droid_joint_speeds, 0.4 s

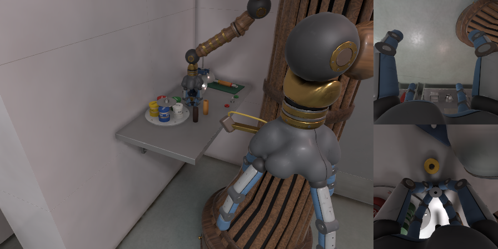R joints -27 -31 48 74 27 -56 -149, 170 -554 18, 0 -1 -100, -44 90 0, 30, tips 0 -25 178, 24 -1 179, 0 25 179, -25 0 178. L joints -62 -41 71 116 39 -98 93, 396 516 361, 0 0 -100, 0 -100 0, 195, tips 0 110 179, 110 0 179, 0 -110 179, -110 0 179. Torso joints 745. Base. Camera 657 767 733, -27 -80 -53, -95 33 -1

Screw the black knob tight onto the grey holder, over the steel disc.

[0.09, -0.09, -0.07, 0.26, -0.01, -0.15, 0.03, 0.92, 0.000, 0.000, 0.000, 0.000, 0.000, 0.000, 0.000, 0.000, 0.000, 0.000, 0.000, 0.000, 0.00, 0.00, 0.00, 0.00, 0.00, 0.00, 0.00, 0.00, 0.000, 0.000, 0.000, 0.000, 0.000, 0.000, 0.000, 0.000, 0.000, 0.000, 0.000, 0.000, 0.000, 0.000, 0.000, 0.000]
